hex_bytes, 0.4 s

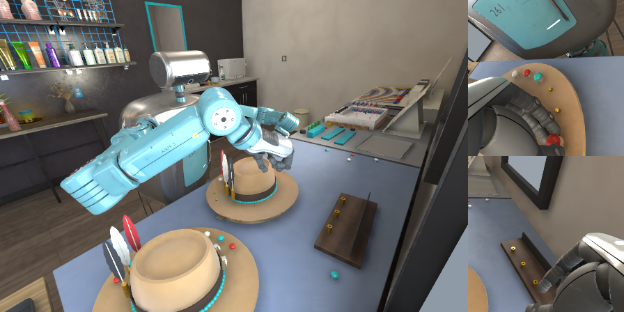R 79 257 453, 2 91 42, 100 0 -6, 9, tips 16 30 124, 16 64 125, 7 44 74. L 109 466 845, 0 100 0, 96 0 28, 10, tips 15 -34 124, 24 -59 125, 7 -59 125. Base. Camera 1320, -3 44 90, 100 6 0

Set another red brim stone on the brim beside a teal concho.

800800800800800800E748008008008008008008008008007FF800816800800800FFF7FA84B8188107D880D8077D8818800800800
